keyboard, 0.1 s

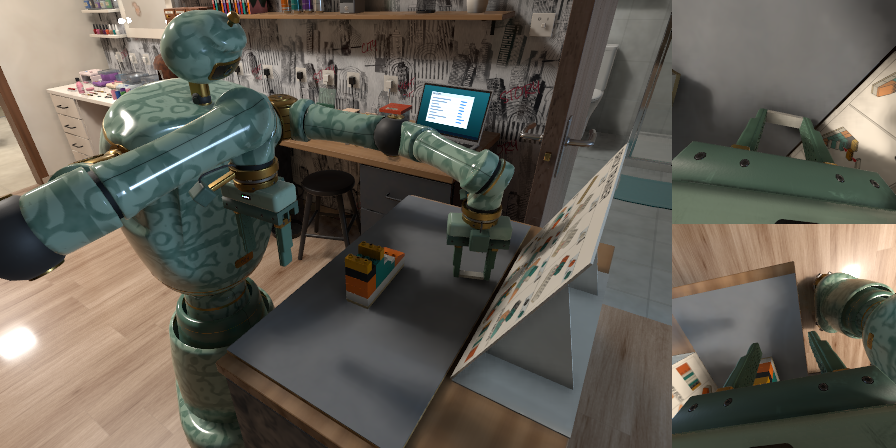R -128 364 538, 0 100 0, -84 0 55, 66. L 249 512 652, 0 100 0, 97 0 -22, 47. Base. Camera 544, -2 51 86, 100 5 0

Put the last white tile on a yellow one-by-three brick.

L> a12 r18 s1 e2 x10
